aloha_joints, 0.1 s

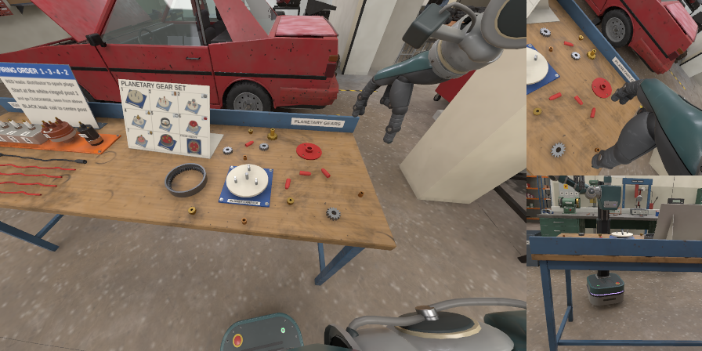R joints 14 114 14 120 106 -69 33, 420 -300 1188, 0 0 -100, 100 3 0, 88, tips 15 -6 124, 24 95 126, 6 100 125, -10 40 66, -22 39 60. Torso joints 670. Base. Head -9 48. Camera 130 -17 1390, 66 -11 -74, -16 -99 0
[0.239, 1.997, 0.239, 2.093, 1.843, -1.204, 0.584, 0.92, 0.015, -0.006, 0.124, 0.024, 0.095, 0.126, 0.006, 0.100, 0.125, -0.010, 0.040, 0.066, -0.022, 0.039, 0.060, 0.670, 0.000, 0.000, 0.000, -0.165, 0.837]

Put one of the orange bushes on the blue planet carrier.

[0.369, 1.874, 0.135, 2.164, 1.789, -1.254, 0.537, 0.71, 0.015, 0.006, 0.124, 0.024, 0.085, 0.126, 0.006, 0.088, 0.125, -0.010, 0.040, 0.066, -0.021, 0.038, 0.060, 0.670, 0.000, 0.000, 0.000, -0.165, 0.837]
